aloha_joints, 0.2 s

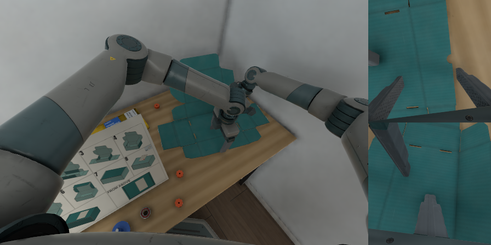R joints 68 29 -85 68 104 -71 -81, 660 -120 826, -19 46 -87, 93 38 0, 0. L joints 86 -3 -114 89 81 -69 27, 532 -112 838, 7 3 -100, -93 -36 -8, 110. Torso joints 764. Base. Head 5 53. Camera 132 3 1480, 59 5 -80, 9 -100 0
[1.500, -0.046, -1.988, 1.558, 1.418, -1.196, 0.469, 0.86, 1.185, 0.511, -1.481, 1.184, 1.821, -1.232, -1.417, 0.00, 0.764, 0.000, 0.000, 0.000, 0.089, 0.927]

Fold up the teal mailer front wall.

[1.496, -0.042, -1.987, 1.562, 1.415, -1.189, 0.471, 0.86, 1.137, 0.479, -1.439, 1.131, 1.868, -1.221, -1.465, 0.00, 0.765, 0.000, 0.000, 0.000, 0.089, 0.927]
